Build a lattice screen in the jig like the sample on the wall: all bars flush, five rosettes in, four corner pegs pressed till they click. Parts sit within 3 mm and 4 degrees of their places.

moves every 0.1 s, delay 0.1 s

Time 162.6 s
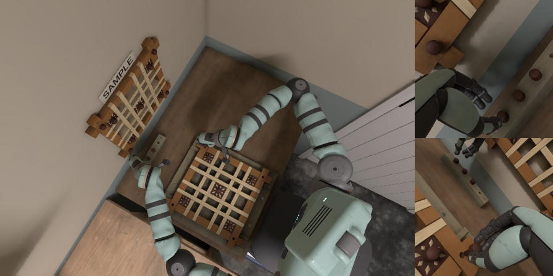C573 R502752319496600501407496536009t513526604i518550605m503546605e586708356 L437756299496600502578504438023t513478604i518443606m503443605e483715213

hold
R500499499 L502498499
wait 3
R501501500 L501504498500499500500
R500504500499500500500 L501510497
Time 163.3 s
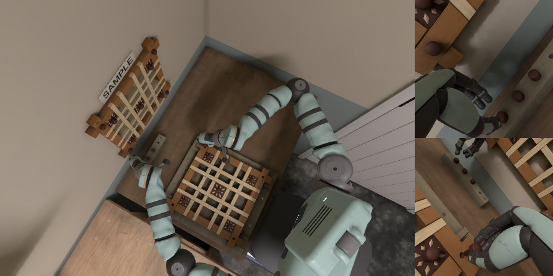C573 R502752319496600501407496536009t513526604i518550605m503546605e586708356 L438756299496600502578505438023t513478604i518443606m503443605e483715213

R500506500 L501512498
R501506499 L501511499
R501506499 L501506498501500499500
R501506499
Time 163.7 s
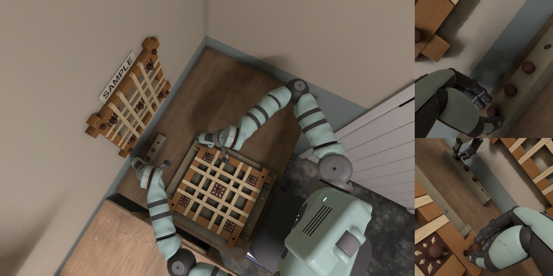C573 R502755319496600500407496536009t513526604i518550605m503546605e586710356 L438762299496600502579504439023t513478604i518443606m503443605e484718213

R501503499 L501498498
hold
hold
hold
hold
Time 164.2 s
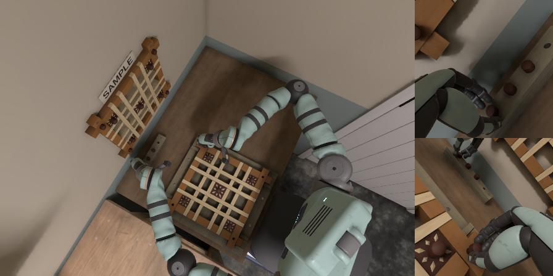C573 R502757320496600500407496536009t513526604i518550605m503546605e586711356 L438762299497600503579504439023t513478604i518443606m503443605e484719213

hold
hold
R500500499t502504499m500500501 L500499498t500495500i500506500m500504500
Rt501503500i500498500
Rt500501500i500499500m500500499 Lt500495500i500506499m500504500
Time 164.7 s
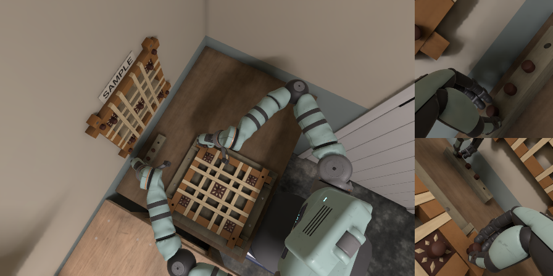C573 R502757320496600500407496536009t513527604i518550605m503546605e586711356 L437762299497600503579504439021t513478604i518444606m503444605e484719213

Rt500499500i500500499m500500499 Lt500495500i500507499m500505500
R501498499t500498500i500501500m500501500 Lt500497500i500504500
R501496498t500498500i500502500m500502500 Lt500501500i499500500m500505500
R501491497t500497500i500503500m500503500 Lm500505500
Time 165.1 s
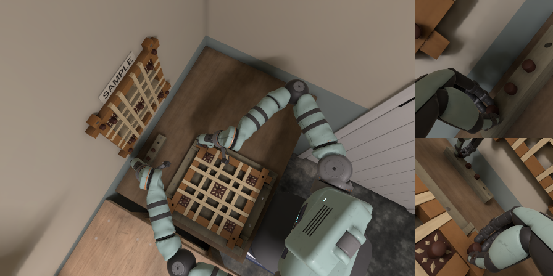C573 R502757320496600500407496536011t513525605i518551605m503547605e586711356 L437762299497600503579504439011t512474605i518450606m503450605e484719213

R501486497t500504500i500497500m500497500 Li500500499m500505500
R501488497t500506500i500495500m500495500 Lm500505500
R501493498 Lt500496500i500502500m501500500
R500497499t500506500i500494500m501496500 Lt500494499i500502500
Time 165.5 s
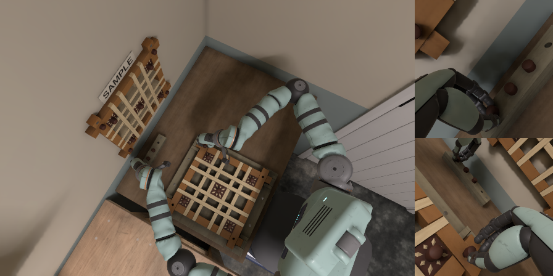C573 R502753319496600500407496536008t513527605i518550606m503546605e586709356 L437762299497600503579504439011t513475605i518450605m503455605e484719213

R500500499t500505500i500494500 Li500503500m500499500
R501504499t500505500i500494500 Lm500502499
R501507499t500505500m500499500 Li500504499
R500507499t500503499i500497499m500499499
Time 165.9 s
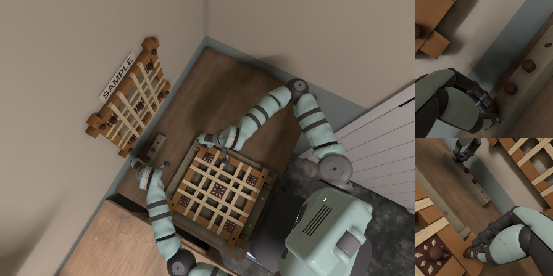C573 R502754319496600500407496536000t513533605i518544606m504542605e586710356 L437762299497600503579504439009t512473605i518450606m503454606e484719213

R500508499t500504499i500496499
R500510500 L501499499
R499511500m500498501
Ri499497499
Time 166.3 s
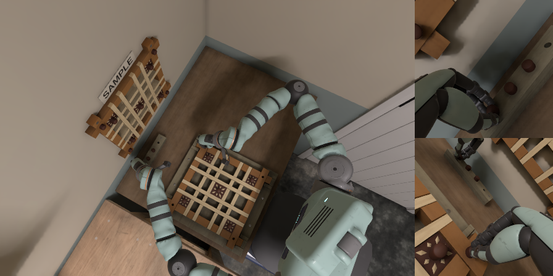C573 R502756319496600500407496536000t513534605i518542606m504541604e585712355 L438762299497600503579504439009t512473605i518450606m503454605e484719213

R500507499
hold
hold
R501501499 L501496499
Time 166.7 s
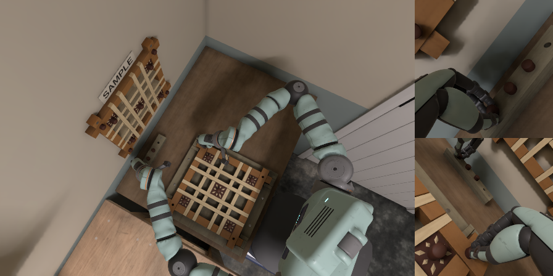C573 R501757319496600501407496536000t513532605i518541605m504539604e585712355 L438762299497600503579504439009t512473605i518450606m503454605e484719213

R499495498 L501491499
R491487498 L500484499
R482482497t500504499i500499500m500502500 L502479498
R468486496t500500499i500503500m500506500 L506478493
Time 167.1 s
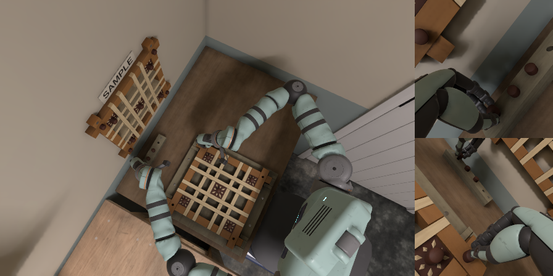C573 R499755319496600500407497536000t513533605i518541605m504539605e584711355 L437759299497600503579504439009t512473605i518450606m504454605e483717213

R454494496501499501500t500493500i500512502m500511501 L511478487
R447498495t500489499i501514500m500513500 L518480477500499500500t502496499e490490473
R446498495i500514501m500512500 L526483467
R447499495i500511499 L533489461
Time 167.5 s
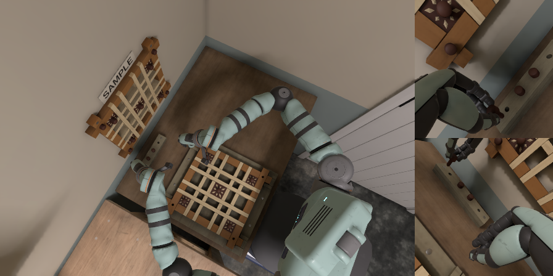C573 R484752318497600500406497535003t512530605i518546606m504547606e569711348 L441751295497600503579505439009t512473605i518450606m504454605e480713205

R448500495t500497500i500504499 L535494459
R449503496501499502500i500501499 L536499458
R453506497 L536502458
R468508498 L534506461499499499500
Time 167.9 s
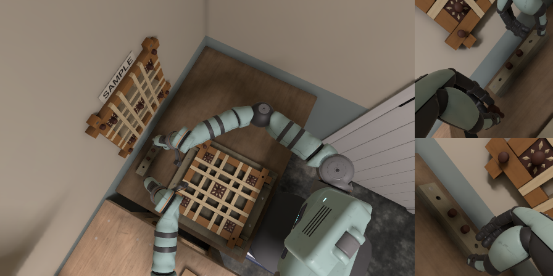C573 R457753317497600500406497534022t512522604i518557606m504557605e552714333 L456747276496600504579506440009t513474605i518450606m504455605e476711185

R484507499 L530508466
R494503500501500502500 L522508477
L513506488
L506503495
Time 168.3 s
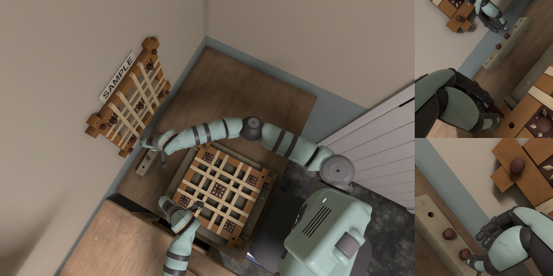C573 R447756317496600501406496534022t512522604i518557605m504557605e545715323 L467750262495600504580506440009t514474605i518450606m504455605e477710171

hold
R502499500 Lt499496499m500501500
hold
hold
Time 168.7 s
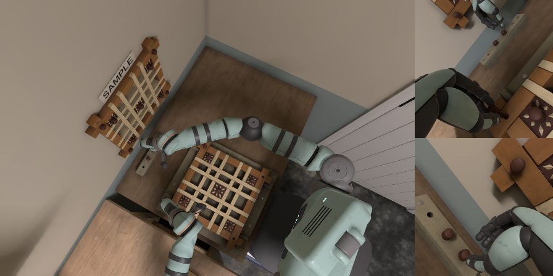C573 R447756317496600501406495534022t512522604i518557605m504557605e545715323 L469752260496600503580505440009t513474605i518450606m504455605e477711170

hold
L501498501
R503498500 L501499502
L502499501
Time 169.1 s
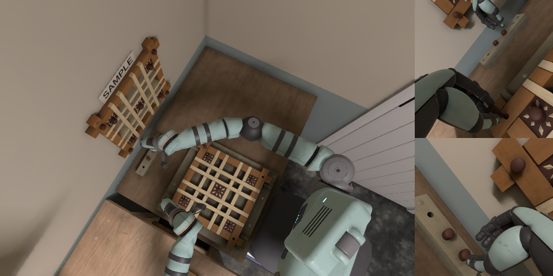C573 R447756317495600501406495534022t512522604i518557605m504557605e545715323 L469752260496600503580505440009t512474605i518450606m503455606e477711170

hold
R502498500
hold
R502501500 L501499500501500501500
R502507500 L502500500502500503500
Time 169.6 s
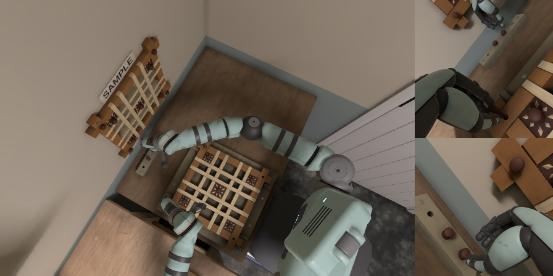C573 R447756317495600501406495534022t512522604i518557605m504557605e545715323 L469752260496600503580505440009t512474605i518450606m503455606e477711171

R502511499 L502502499
R502512499 L502505499
R502509500 L502506500
L501507501
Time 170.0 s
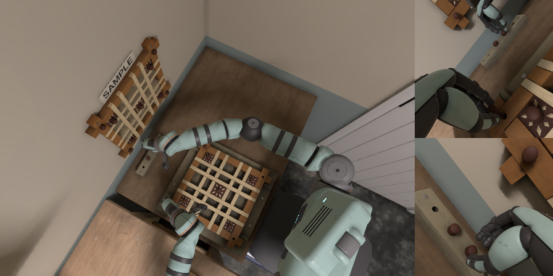C573 R447760317496600501406495534022t512522604i518557605m504557605e545718323 L469753260494600505580508440009t512474605i518450606m503454606e477712170

L501505500
hold
L501499500
hold
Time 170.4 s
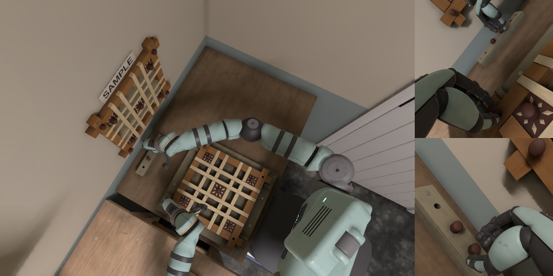C573 R447762317495600501406495534022t512522604i518557605m504557605e545718323 L469756260494600505580508440009t512474605i518450606m503454606e477714170

hold
R502499500t500505500i500495500m500495500 L502500500
L502501500t501497499i499503499m500500499
R502499500t500505500i500494500m500495500 Lt500499500i500501500m500501500
Rt500504500i500494500m500495500 L501498500t500501500i500499500m500499500
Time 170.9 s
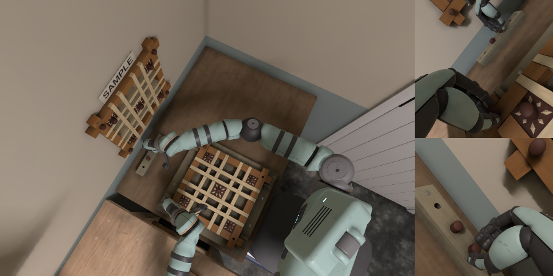C573 R447762317495600501406495534014t513526604i518553606m504553605e545718323 L469757260494600505580508440009t512474605i518450606m503454605e477714170

Rt500504500i500494500m500495500 L501497500t500501500i500498500m500498500
Rt500499500i500499500m500494500 L501496500t500502500i500498500m500497500
Ri500500499m500494500 L502491501t500502500i500497500m500497500
Rt500502500i500498499m500498500 L503488501t500495500i500505500m500503500
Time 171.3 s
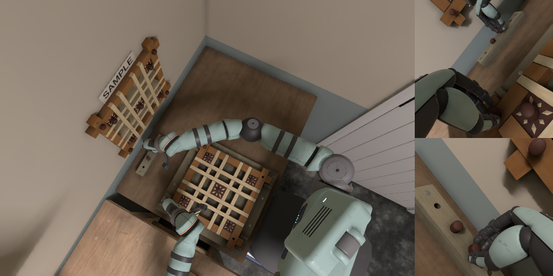C573 R447762317495600501406495534010t512526605i518550606m504547606e545718323 L469756260494600505580508440013t512476605i518448606m503452605e477714170

Rt501506499i500494499m500500499 L503490501t500492500i500507500m500505500
Rm500501499 L502493500i500508500m500506500
Lt500493500i499507499
Ri499496499 L501499500t500493500
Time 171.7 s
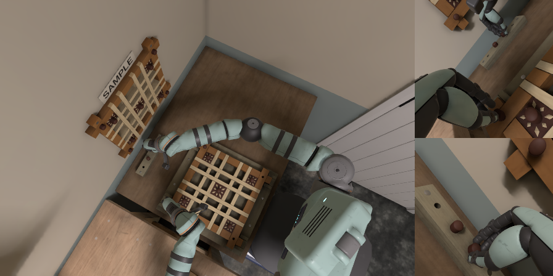C573 R447762317495600501406495534009t512526605i519549606m504547605e545718323 L470753260494600505580508440001t512469605i518454606m503457606e477712171

L501503501t501496498i499505498m500502499
L502507500t501496498
L501508500i500503499
L501508501t501496499
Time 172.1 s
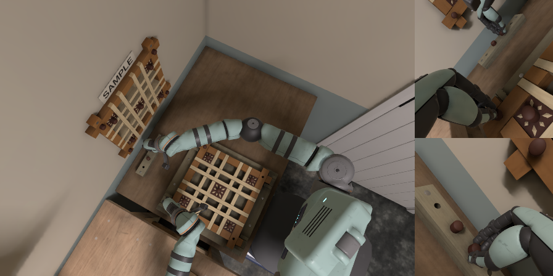C573 R447762317495600501406495534009t512526605i518549606m504547605e545718323 L470755261494600505580508440000t512466604i517458605m503459605e477713171

L500510501
L499511500500500500500
L500508500
L500508501
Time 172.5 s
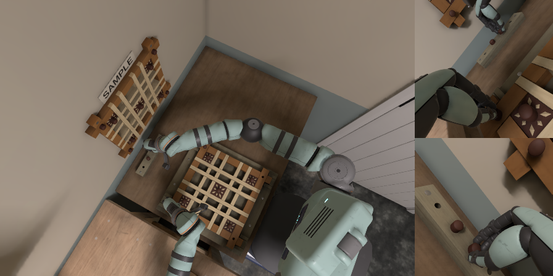C573 R448762317495600502406495534009t512527605i518550606m504547605e545718322 L470757261493600505580509440000t513466604i518458605m503459605e477715171

R500500500500500499500
hold
hold
R501496500
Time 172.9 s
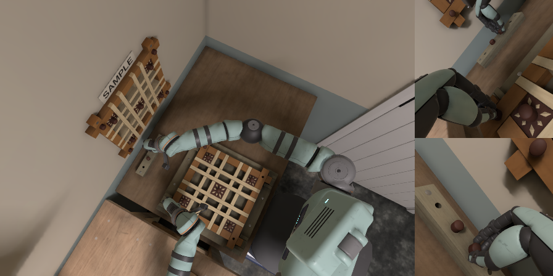C573 R448762317496600502406496534009t512527605i518550607m504547605e545718322 L470757261493600505580508440000t512466604i518458605m503459604e477715171

R501492500
R500487501e499491500
R500482500e500488500 L500507501
R504479497500499500500 L500502501
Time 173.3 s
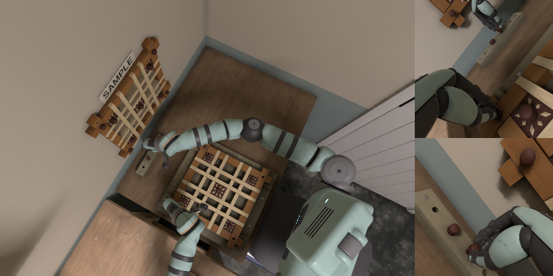C573 R448758316496600502406496534009t512527605i518550607m504547605e545716322 L470757261493600505580508440000t512466604i518458605m503459605e477715171

R509478492500497500500 L499495500
R519480482500495500500 L492488499
R529481472500493500500 L483482498
R535486465500491500500 L469486496500501500500t500500499i500499500m500497500
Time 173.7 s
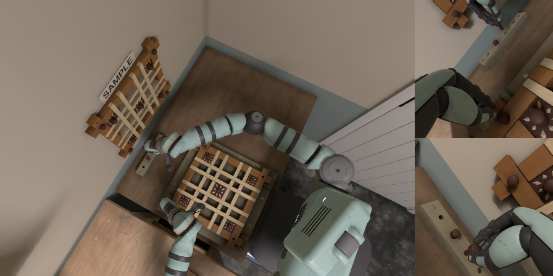C573 R451751312496600502405495530009t512527605i518550606m504547605e547712327 L467755261494600505580508440000t512466605i518458605m503459605e477713170

R538493462500490499500 L456493494t500507500i500491501m500490501
R538498461499489499500 L452498496500502500500t500512500i500486500m500486500
R538499460499489499500 L455499503t500511500m500488500
R538499460499490499500e505496506 L470499521499501500500
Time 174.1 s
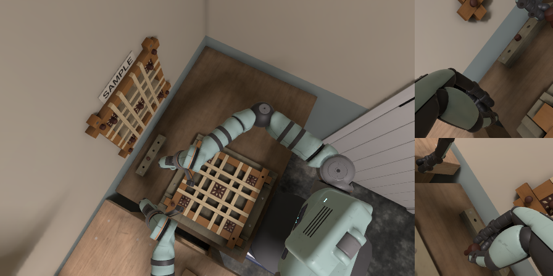C573 R467747296495600501401494515009t512527605i518550606m504547605e553711334 L450751259495600505579507439008t512471604i518451606m503450605e477712168

R539500461500490499500 L488498539499501500500e496502543
R540499461500489499500 L498498550500501501500e498502551
R540499461499489499500 L502498554500502501500e502503555
R539500460499489498500 L502499555e507503558
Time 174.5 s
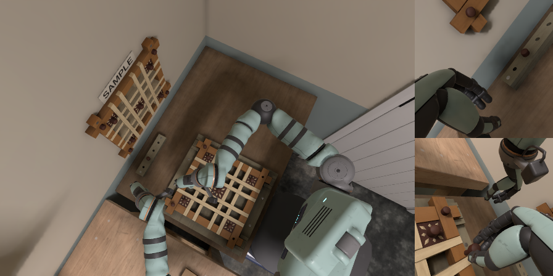C573 R485747276494600501400494498009t512527605i518550606m504547605e555709336 L442751277496600503577505437022t512478604i518443606m503443605e476713184

R538499460500489499500 L502500554500501501500
R538499459500489499500 L503504552500502500500
R538499459499490499500t500504499i500495498m500498499 L503507548
R538499460499490499500 L502508534
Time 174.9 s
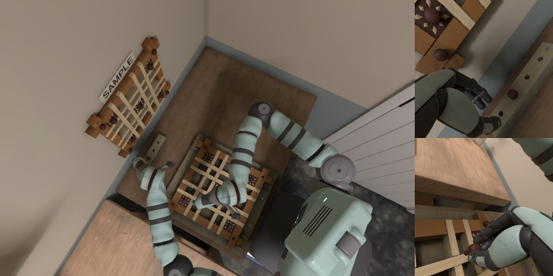C573 R501747258495600500402495482009t512527605i518550606m504547605e552708333 L442753300498600502576503435022t512478604i518443606m503443605e482714209

R539499460500489499500 L502507518
R538500459500489499500 L502504507
R537502459500490500500e484501474
R534505463500491500500
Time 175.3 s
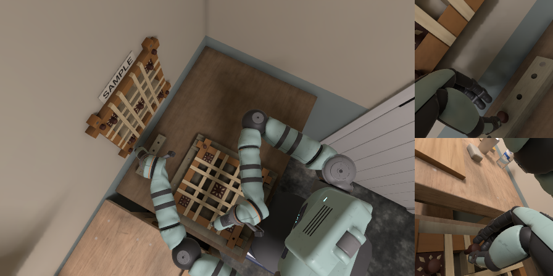C573 R517748240495600499406495467009t512526605i518549606m504546605e546705324 L442756308497600503576504435022t512478604i518443606m503443605e488715221

R529508469500492499500 L502499499
R520507480500494499500
R512505490499497500500
R506502496499498500500
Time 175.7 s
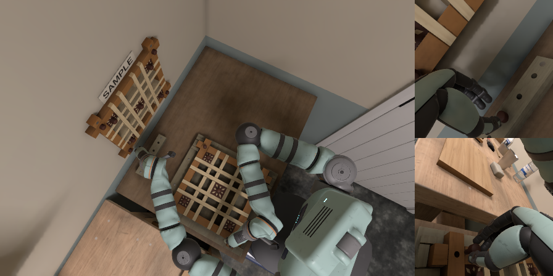C573 R527751229496600499410496457009t512526605i518549606m504546605e540705313 L443756308497600503576504435022t512478604i518443606m503443605e488715221

hold
hold
R501499499
hold
L502498498
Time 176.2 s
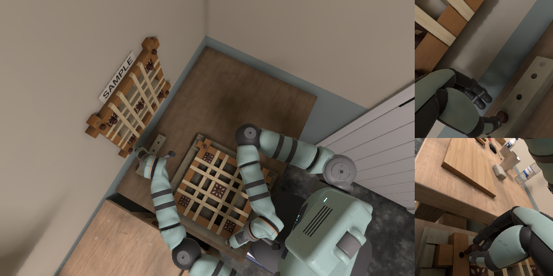C573 R528752228496600498410496456009t512526605i518549606m504546605e539706313 L443756308497600503576504435022t512478604i518443606m503443605e488715221

hold
hold
hold
R500499500502500497500
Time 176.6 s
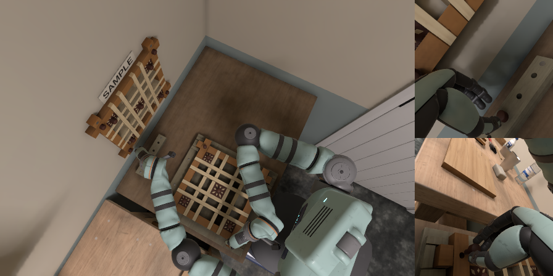C573 R528752228496600498410496456009t512526605i518549606m504546605e539706312 L443756308497600503576504435022t512478604i518443606m503443605e488715221

R499499499504500493500
R499499498505500492500
R499499499505500493500
R500498499
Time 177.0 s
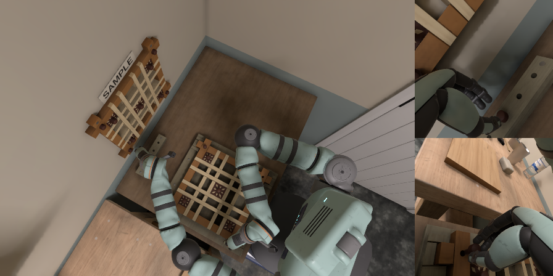C573 R528752228506600504411507456009t512526605i518549606m504546605e539704311 L443756308497600503576504435022t512478604i518443606m503443605e488715221

hold
hold
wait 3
R500499500500500499500
hold
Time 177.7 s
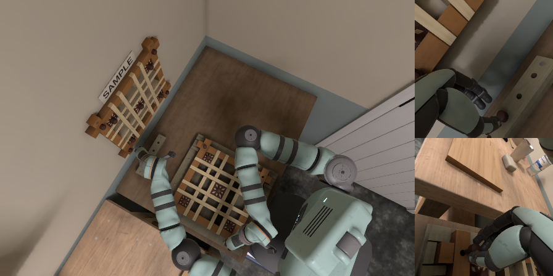C573 R527752228507600505411509456009t512526605i518549606m504546605e538702310 L443756308497600503576504435022t512478604i518443606m503443605e488715221

hold
hold
R501501499 L501504499
R501503499t502505499m500499500 L501510499500501500500
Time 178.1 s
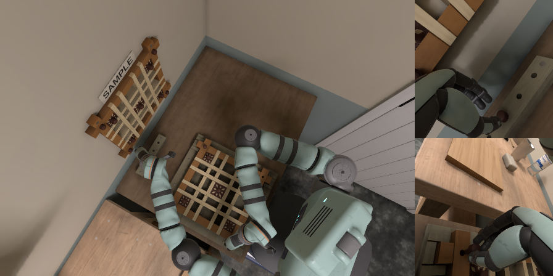C573 R527752228508599505411510456009t512526605i518549606m504546605e539703310 L443756308497600503576504435022t512478604i518443606m503443605e488715221

R501505500 L501513499
R502506500 L501511499
R502507500 L502505499
R501506500 L502500499
